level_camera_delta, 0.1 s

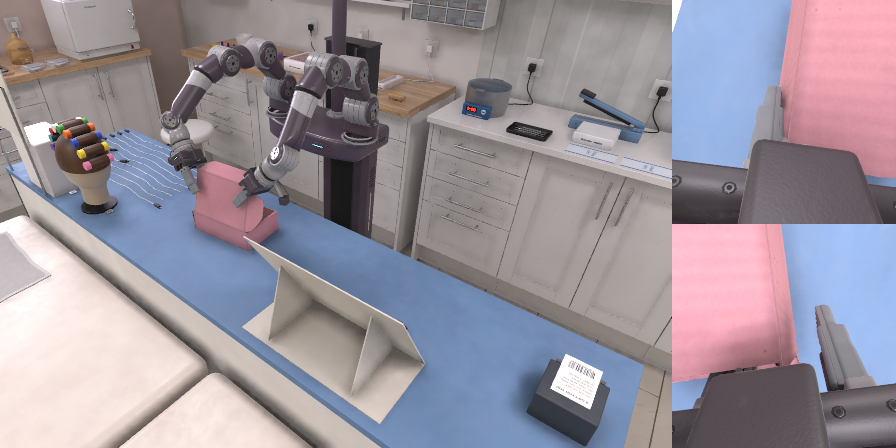R -414 707 1220, 42 76 -49, -48 -28 -83, 50. L -279 703 1135, -66 73 15, 50 29 82, 7. Base. Camera 860, 1 57 82, 100 -2 0

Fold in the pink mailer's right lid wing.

R504501498497497495499 L499500500499500500493 B500500500
